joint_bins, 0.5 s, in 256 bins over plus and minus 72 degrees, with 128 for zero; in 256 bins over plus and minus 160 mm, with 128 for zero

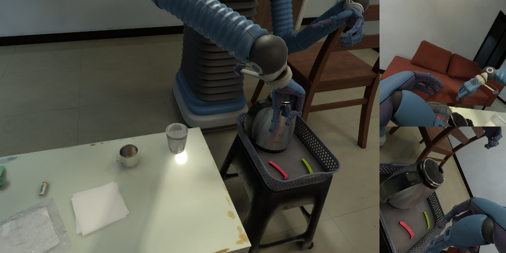R joints 97 27 -99 59 126 -61 -92, 959 -147 262, 25 1 -97, -29 95 -7, 30, tips 16 10 144, 15 74 142, 6 35 78, -9 31 70. L joints 27 8 4 121 55 -71 44, 710 130 412, 12 -93 -34, -99 -10 -9, 116, tips 15 27 139, 23 -111 142, 6 -111 142, -11 -111 137. Torso joints 206. Camera 1429 -559 742, -72 22 -66, 26 97 4

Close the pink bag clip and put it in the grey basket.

done
